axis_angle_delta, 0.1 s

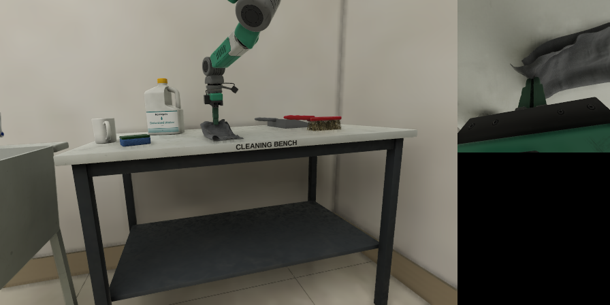R 387 -214 921, 13 -1 -99, -99 0 -13, 3. Base. Camera -604 -50 970, 96 -21 -18, -22 -97 -4

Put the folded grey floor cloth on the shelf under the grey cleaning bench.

position: -1.8 0.0 3.8; rotation: 0.06 -1.00 0.01 5.8; gripper: 0.4
base: 0.0 0.0 0.0
